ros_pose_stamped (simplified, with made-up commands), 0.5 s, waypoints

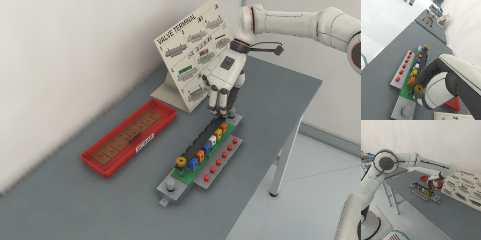R 620 -168 933, -1 0 -100, 18 98 0, 20, tips 20 44 176, 33 84 178, 9 87 177, -14 60 80, -31 59 73. Base. Camera 306 631 1695, 38 -61 -69, -86 -51 -1
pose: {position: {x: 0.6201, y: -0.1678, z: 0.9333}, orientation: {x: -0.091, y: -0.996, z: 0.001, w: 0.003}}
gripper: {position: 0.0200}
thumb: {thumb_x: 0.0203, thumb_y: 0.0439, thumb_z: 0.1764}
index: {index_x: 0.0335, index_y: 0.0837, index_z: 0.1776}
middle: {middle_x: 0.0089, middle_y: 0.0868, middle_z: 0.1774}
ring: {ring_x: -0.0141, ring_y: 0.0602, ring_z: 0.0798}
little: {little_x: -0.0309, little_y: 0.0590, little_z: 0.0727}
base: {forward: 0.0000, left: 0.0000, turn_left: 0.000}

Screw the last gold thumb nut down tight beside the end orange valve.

pose: {position: {x: 0.6196, y: -0.1684, z: 0.9354}, orientation: {x: -0.460, y: -0.888, z: 0.001, w: 0.000}}
gripper: {position: 0.0050}
thumb: {thumb_x: 0.0240, thumb_y: 0.0560, thumb_z: 0.1733}
index: {index_x: 0.0325, index_y: 0.0772, index_z: 0.1759}
middle: {middle_x: 0.0087, middle_y: 0.0827, middle_z: 0.1760}
ring: {ring_x: -0.0143, ring_y: 0.0606, ring_z: 0.0795}
little: {little_x: -0.0303, little_y: 0.0587, little_z: 0.0732}
